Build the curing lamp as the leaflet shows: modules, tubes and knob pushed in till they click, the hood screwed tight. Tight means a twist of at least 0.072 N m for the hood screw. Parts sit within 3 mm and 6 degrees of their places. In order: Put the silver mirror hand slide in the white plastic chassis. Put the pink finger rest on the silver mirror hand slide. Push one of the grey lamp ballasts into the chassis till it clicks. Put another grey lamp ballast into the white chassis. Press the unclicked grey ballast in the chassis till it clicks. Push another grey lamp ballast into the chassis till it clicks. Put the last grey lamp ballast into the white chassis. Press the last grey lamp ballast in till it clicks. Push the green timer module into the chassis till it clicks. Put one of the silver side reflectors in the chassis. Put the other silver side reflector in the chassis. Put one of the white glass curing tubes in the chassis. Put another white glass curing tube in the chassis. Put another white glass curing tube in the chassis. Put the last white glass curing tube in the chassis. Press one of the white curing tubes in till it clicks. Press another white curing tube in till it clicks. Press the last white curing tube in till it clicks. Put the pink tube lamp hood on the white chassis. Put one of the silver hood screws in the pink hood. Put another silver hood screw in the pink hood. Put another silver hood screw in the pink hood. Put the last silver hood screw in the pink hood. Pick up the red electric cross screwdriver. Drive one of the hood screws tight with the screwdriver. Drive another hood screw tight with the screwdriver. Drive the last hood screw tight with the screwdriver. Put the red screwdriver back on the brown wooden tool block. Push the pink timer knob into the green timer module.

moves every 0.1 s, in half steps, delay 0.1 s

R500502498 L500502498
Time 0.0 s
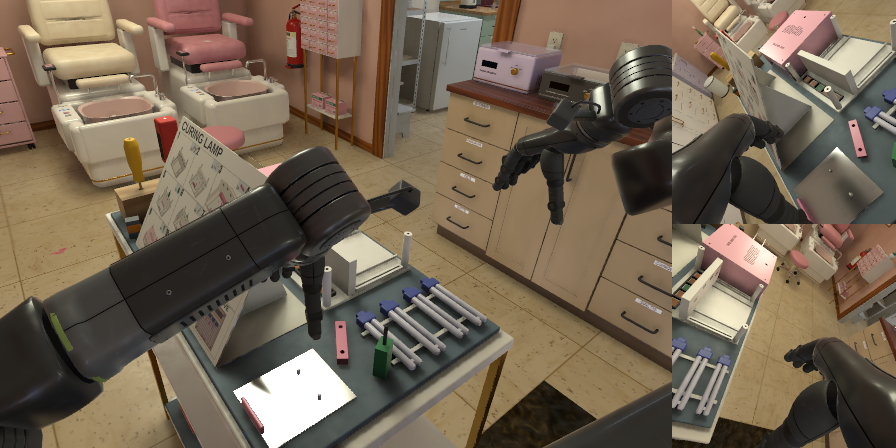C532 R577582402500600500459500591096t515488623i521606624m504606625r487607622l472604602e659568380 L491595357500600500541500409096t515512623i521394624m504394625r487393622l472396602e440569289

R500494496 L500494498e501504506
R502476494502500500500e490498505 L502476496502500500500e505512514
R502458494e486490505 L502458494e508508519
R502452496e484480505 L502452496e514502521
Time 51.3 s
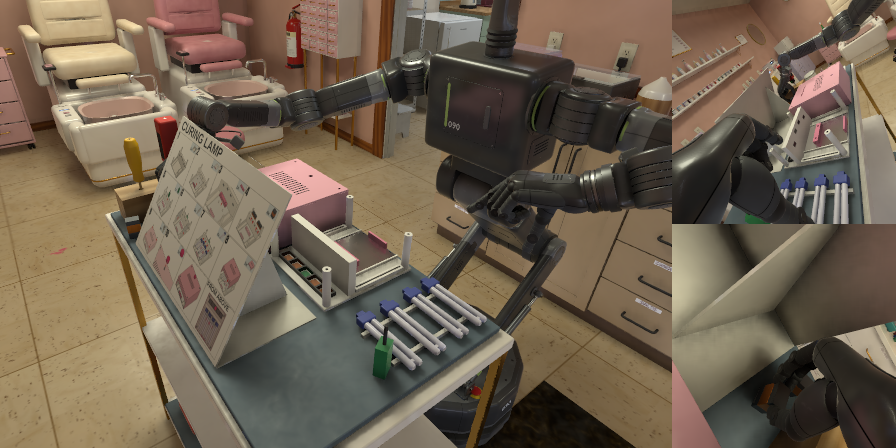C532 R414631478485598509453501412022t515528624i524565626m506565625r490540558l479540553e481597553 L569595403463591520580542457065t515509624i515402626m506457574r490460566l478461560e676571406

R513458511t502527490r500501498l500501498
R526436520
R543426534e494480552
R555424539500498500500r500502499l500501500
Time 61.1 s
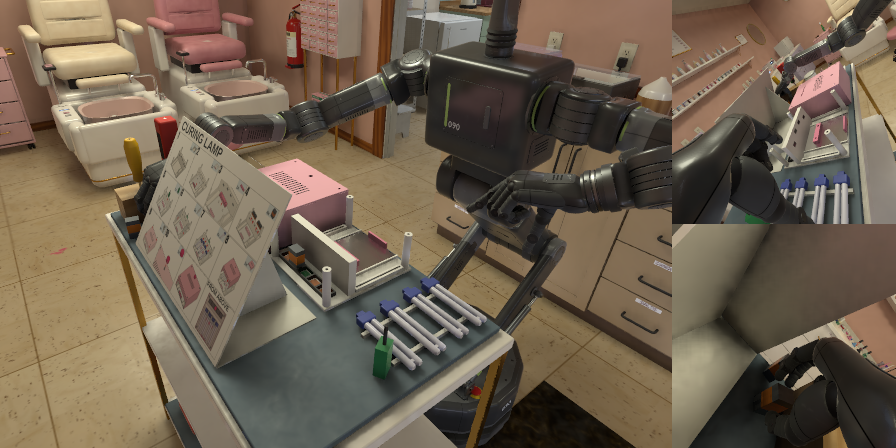C532 R402632473468594491435471429036t515521624i524572625m506572626r490540566l479539560e484605552 L569595403463591520580542457065t515509624i515401626m506457574r490460566l478461560e676571406

Rt500505500i500494500m500494500
Rt500511500i500489500m500488500
Rt500511500i500488500m500487500
Rt500510500i500494500m500500499
Rt500500499i500499500m500498499
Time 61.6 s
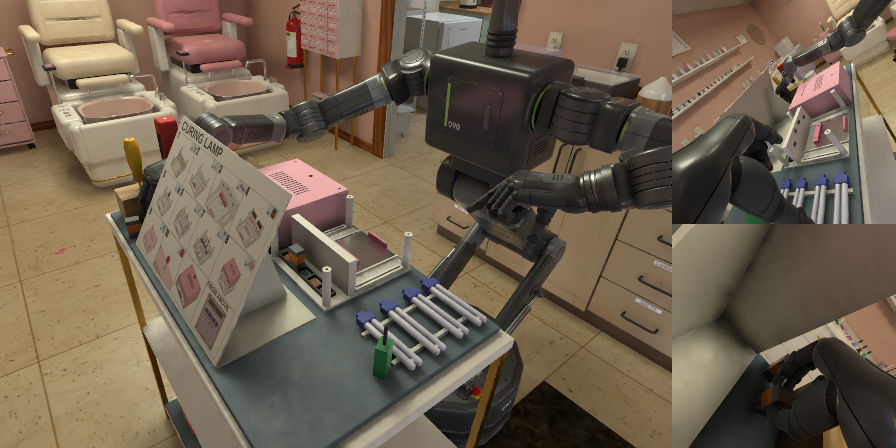C532 R402632473468594491435471430019t515529625i524562626m506563626r490540566l479539560e484605552 L569595403463591520580542457065t515509624i515401626m506457574r490460566l478461560e676571406

Rt501507497i499496498m500493497r500500499l500500499
Rt501515495i498492497m499488496r500500497l500500497
Rt502521493i498490496m499488495l501500497
Rt502521493r500500497
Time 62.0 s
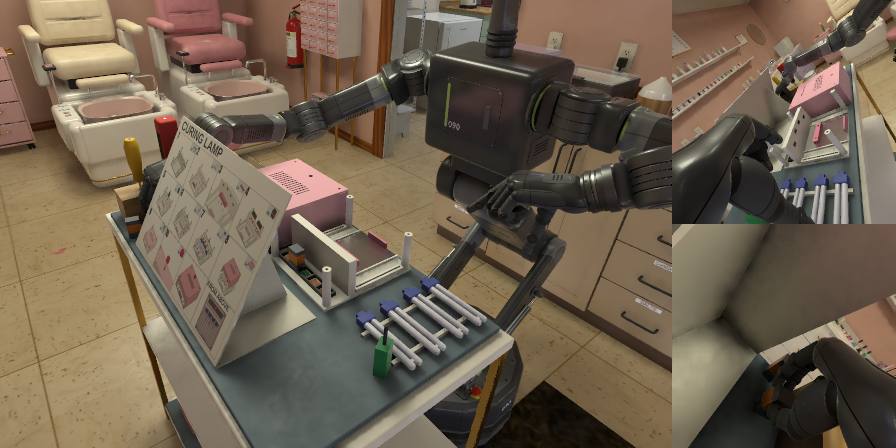C532 R402632473468594491435471430016t515530624i523560625m506561625r491540564l479539558e484605552 L569595403463591520580542457065t515509624i515401626m506457574r490460566l478461560e676571406

Rt502521493i499491497m500490496r500500497l501501497
hold
Rr499500497l500500498
Rr499500497l500500498
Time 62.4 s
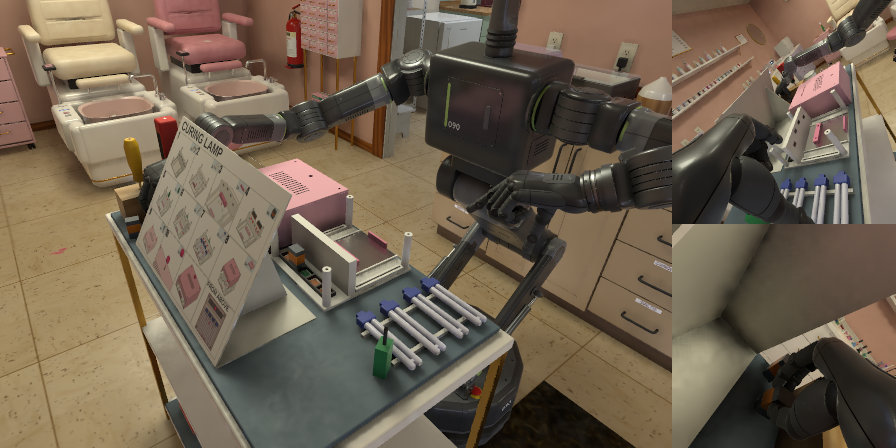C532 R402632473468594491435471430015t515530624i523560625m506561625r491540560l480540554e484605552 L569595403463591520580542457065t515509624i515401626m506457574r490460566l478461560e676571406

hold
hold
Rt501521493r500501499l500501499
R505488506
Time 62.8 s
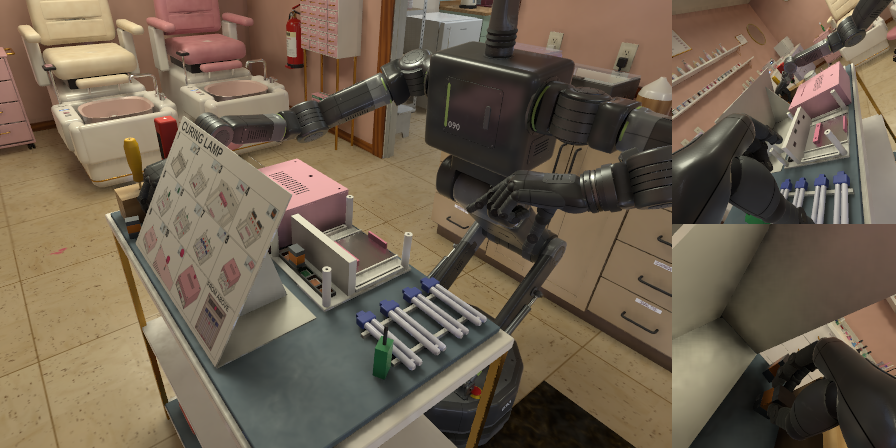C532 R402632473468594491435471430015t515530624i523560625m506561625r490540558l479540553e484605552 L569595403463591520580542457065t515509624i515401626m506457574r490460566l478461560e676571406

R513470513
R528462522r500501499l500501499
R547468536
R560472547
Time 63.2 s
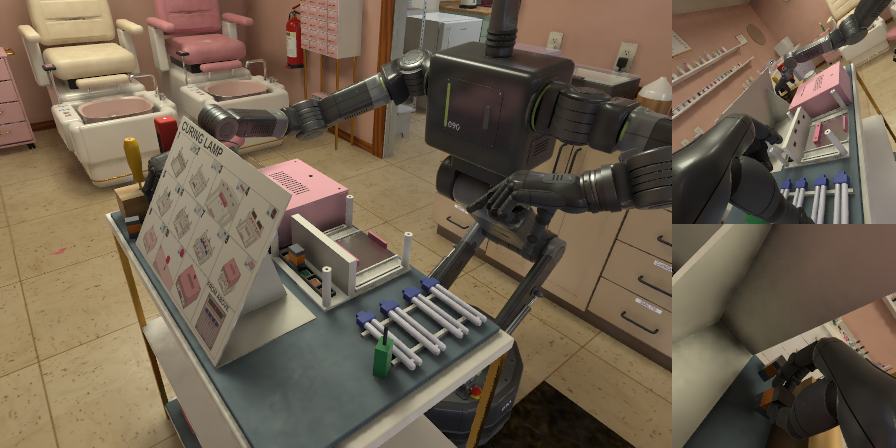C532 R407626477468594491435471430015t515530624i523560625m506561625r490541557l478541551e484606560 L569595403463591520580542457065t515509624i515401626m506457574r490460566l478461560e676571406

R566462554r500501499
R570448556500500498500e504488577
R571440558502498496500
R573442562504496496500
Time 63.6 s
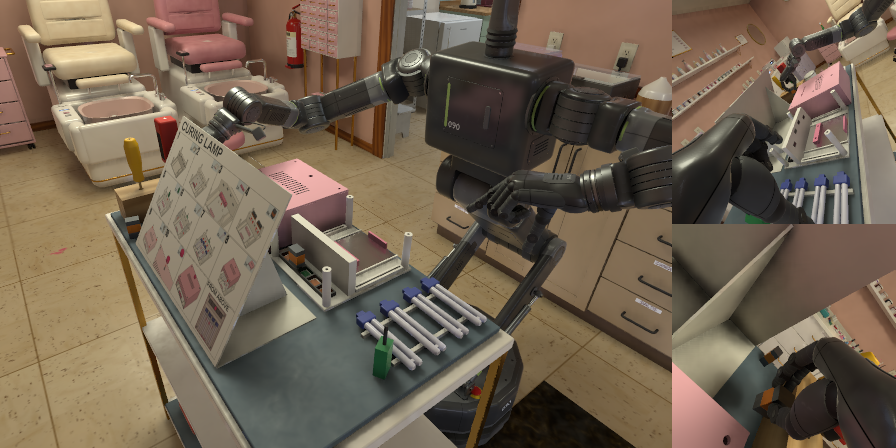C532 R419619486467594491435471430015t515530624i523560625m506561625r490542556l478542551e485606572 L569595403463591520580542457065t515509624i515401626m506457574r490460566l478461560e676571406

R575454567504494494500
R572472572507492491500
R568490576511490489500
R545516556511490491500
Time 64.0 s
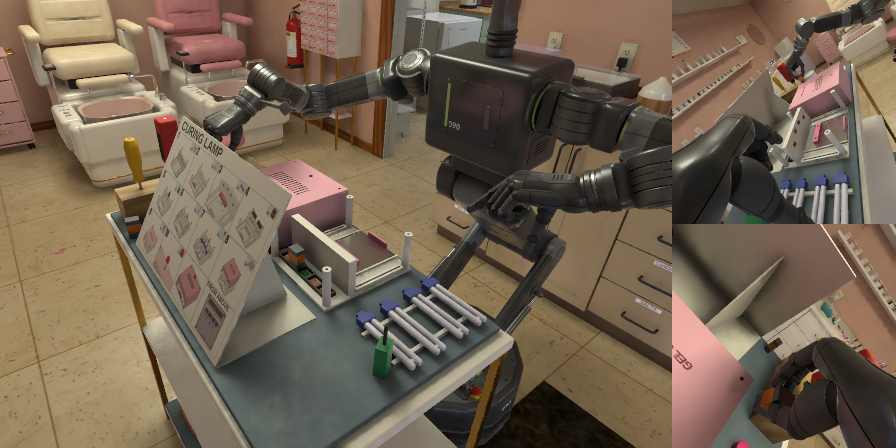C532 R436611502472596494438478425015t515530624i523560625m506561625r490542556l478542551e489599592 L569595403463591520580542457065t515509624i515401626m506457574r490460566l478461560e676571406

R506540519507494493500
R475556490
R464562477502498496500
R464556477
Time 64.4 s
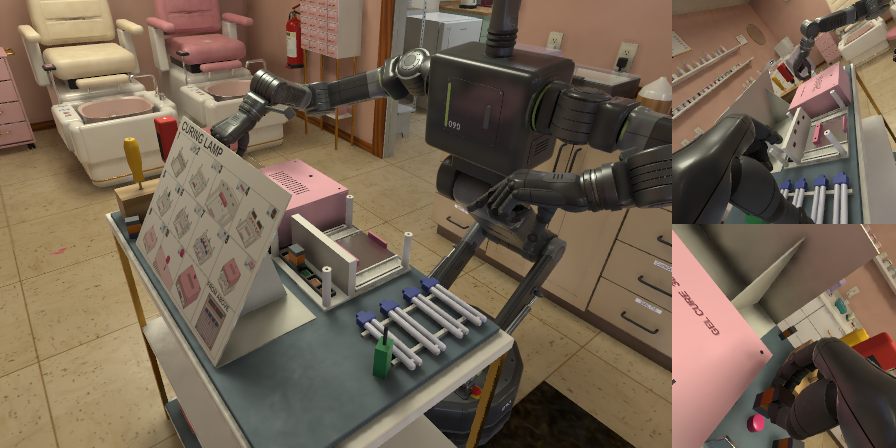C532 R434622503476597497439482422015t515530624i523560625m506561625r490542556l478542551e490602592 L569595403463591520580542457065t515509624i515401626m506457574r490460566l478461560e676571406

R470548479
R479532486500500500500
hold
hold
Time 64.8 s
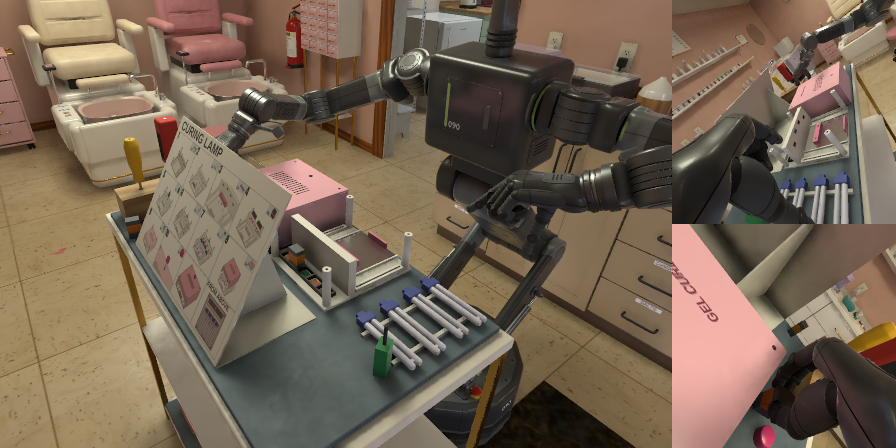C532 R430629500477597497440483422015t515530624i523560625m506561625r490542556l478542551e489605588 L569595403463591520580542457065t515509624i515401626m506457574r490460566l478461560e676571406

hold
hold
R502506498499496506500
R502512496497494510500
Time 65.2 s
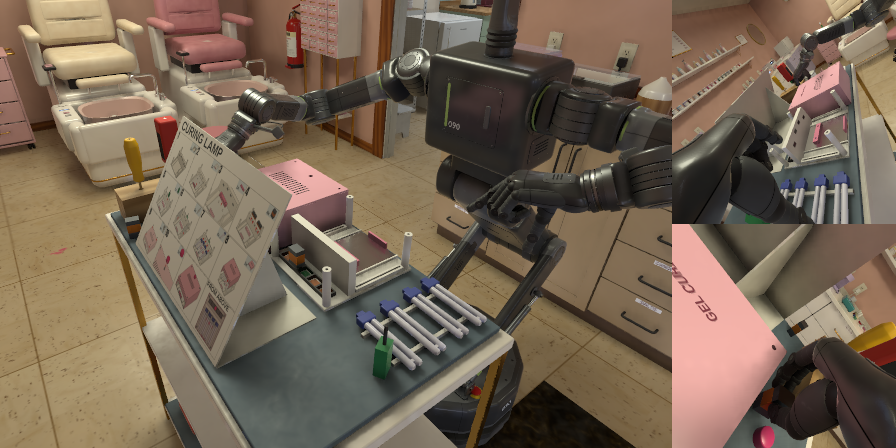C532 R429629500476597497440483422015t515530624i523560625m506561625r490542556l478542551e489605588 L569595403463591520580542457065t515509624i515401626m506457574r490460566l478461560e676571406

R502514498497494508500
R500510500500496504500
hold
R502502500t500521493m500491497r499501500
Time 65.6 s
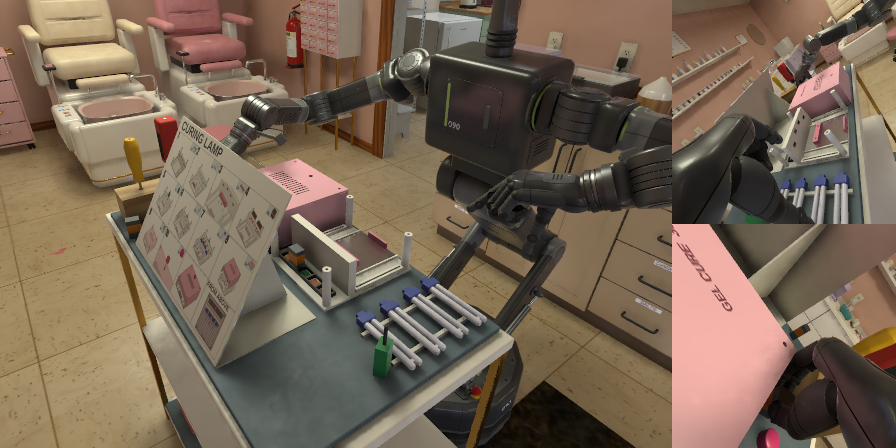C532 R430632499472596495444479420015t515530624i523560625m506561625r490542556l478542551e491607589 L569595403463591520580542457065t515509624i515401626m506457574r490460566l478461560e676571406

hold
hold
hold
Rt500511497i499496499m499495498
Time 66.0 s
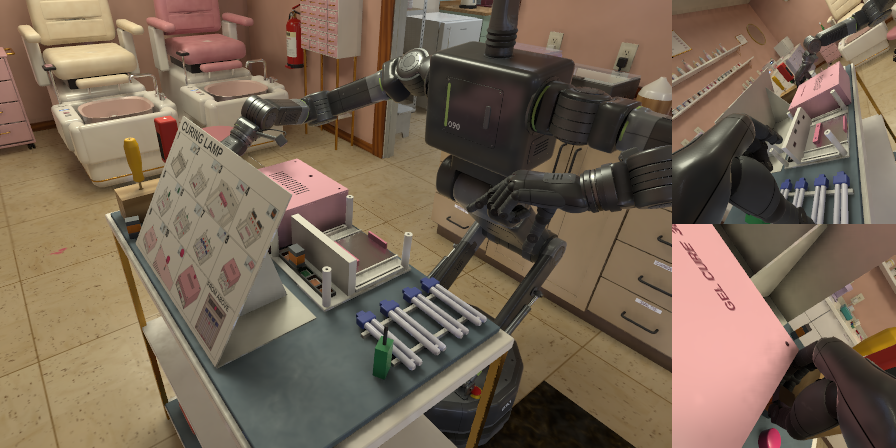C532 R430632499472596495444480420015t515530624i524560625m507562626r489543556l478542551e491607589 L569595403463591520580542457065t515509624i515401626m506457574r490460566l478461560e676571406

R500498502t501500500i499500500m500499500
Rt500499500i500501500m500501500
Rt500499500i500502500m500502500
Rt500499500i500502500m500502500
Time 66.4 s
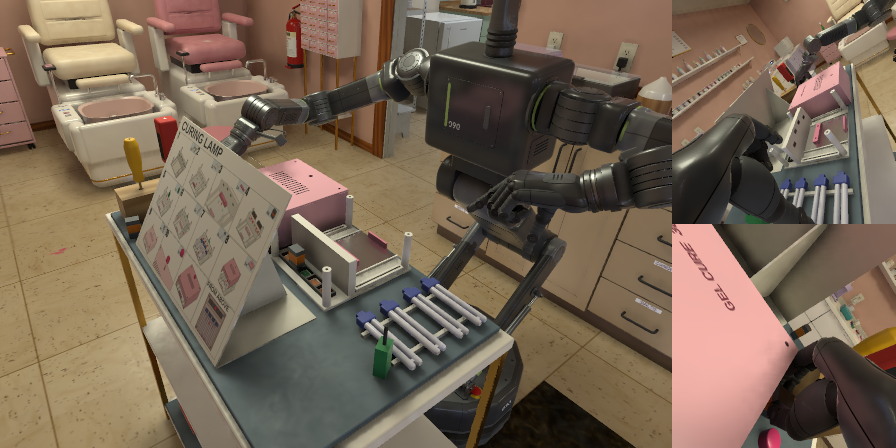C532 R430632499472596495444480420020t515528624i523562625m507564626r489543556l478542551e491607589 L569595403463591520580542457065t515509624i515401626m506457574r490460566l478461560e676571406

Rt500498500i500503500m500503500
Rt500493500i500508500m500508500r500498503l500499501
Rt500494500m500507499r501497504l501498505
Rt500497500i500505500r500498506l500499504
Rr500500504l500499503
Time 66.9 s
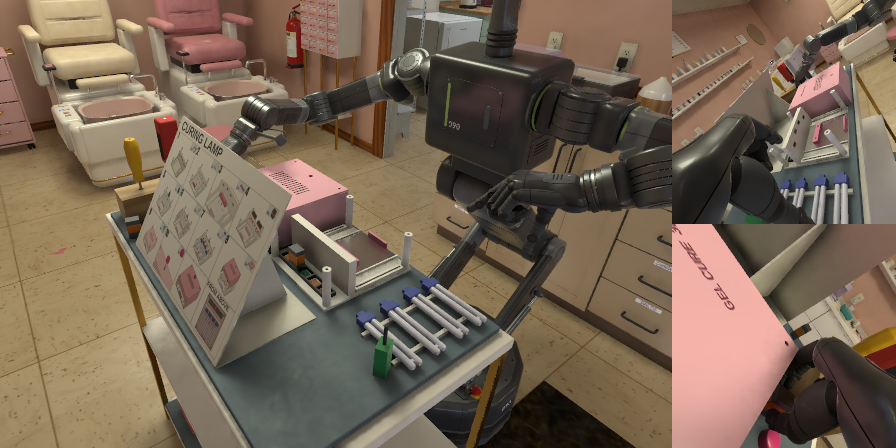C532 R430632499472596495444480420032t515523624i523569625m507570626r490541559l478540553e491607589 L569595403463591520580542457065t515509624i515401626m506457574r490460566l478461560e676571406

Rr500500503l500500502
Ri500501500r500500502
Rr500500502l501500502
Rr500500502
Rr500500502l500500502
hold
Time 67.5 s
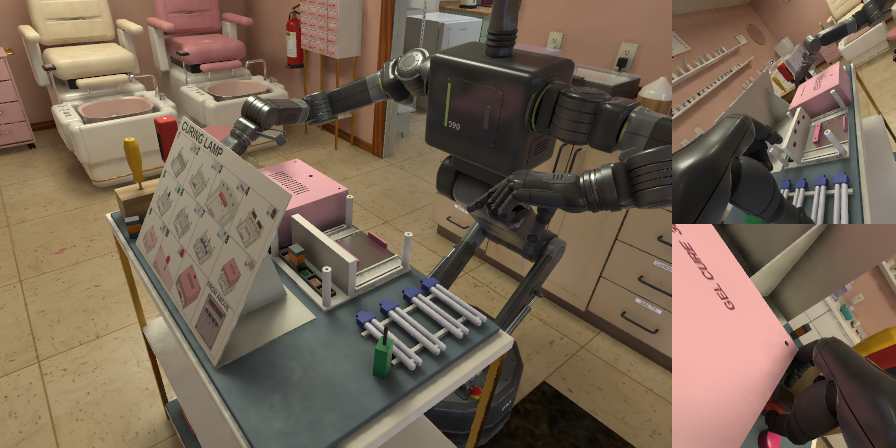C532 R430632499472596495444480420034t515522624i523571625m507572625r490540565l479539558e491607589 L569595403463591520580542457065t515509624i515401626m506457574r490460566l478461560e676571406

R498498500510500497500l500500501
R496498498531498489500
R495496494546496484500
R495496492552496482500
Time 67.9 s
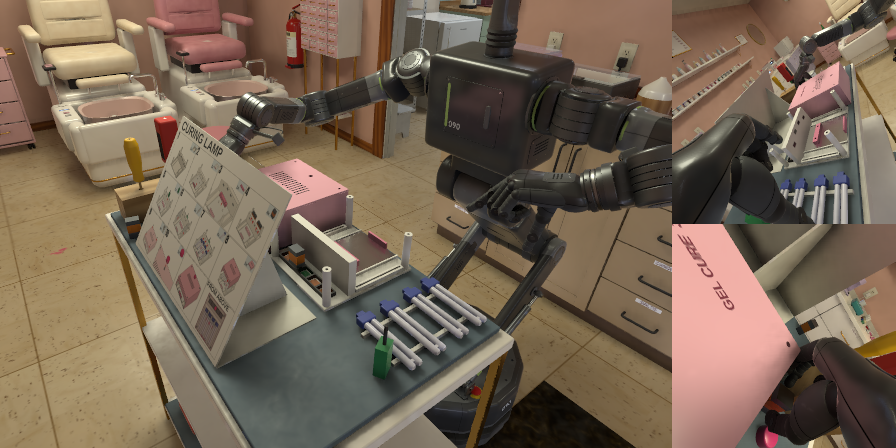C532 R429632499477597508444493417034t515522624i523571625m507572625r490540566l478539559e488606585 L569595403463591520580542457065t515509624i515401626m506457574r490460566l478461560e676571406

R497496492552496482500
R497496494550496482500
R496496496537498487500
R498496500521500494500
